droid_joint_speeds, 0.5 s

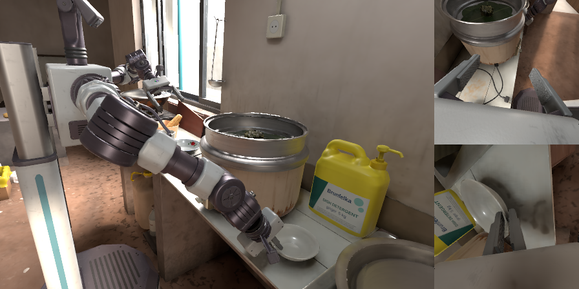R joints 71 99 -107 90 -16 3 1, 399 -656 25, 61 -7 -79, -78 10 -62, 11. L joints 92 42 -60 143 -55 -1 -73, 372 -35 334, 16 -83 -53, -98 -7 -20, 104. Torso joints 614. Camera -51 -979 516, 55 76 -34, 82 -57 4

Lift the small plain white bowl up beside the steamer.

[0.00, 0.00, 0.00, 0.00, 0.00, 0.00, 0.00, 1.00, 0.00, 0.00, 0.00, 0.00, 0.00, 0.00, 0.00, 0.00, 0.000]
